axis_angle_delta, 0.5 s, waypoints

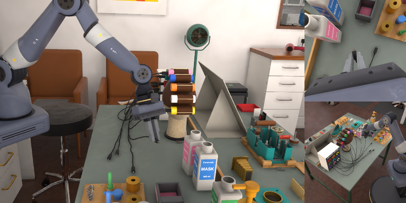R 288 -524 107, -10 -38 -92, -97 24 1, 12. Base. Camera -439 -1042 545, 76 56 -32, 60 -80 4

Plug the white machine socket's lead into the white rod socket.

position: 8.0 7.7 10.2; rotation: 0.01 -0.01 1.00 33.5; gripper: 0.0
